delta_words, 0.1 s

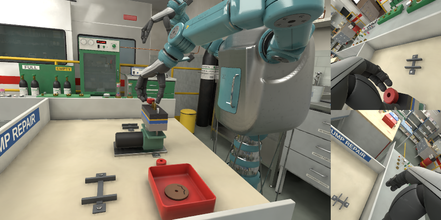R -36 -85 869, 0 100 0, -99 0 -12, 96, tips 15 -12 123, 21 106 124, 4 106 125. L -41 125 660, 0 100 0, 90 0 -43, 36, tips 15 -22 124, 24 -72 125, 7 -73 125. Base. Camera 284, 2 24 97, 100 -6 0

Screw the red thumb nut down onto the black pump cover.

R right 0 L down 1 ccw 21t500500500i500501500m500501500 B500500500
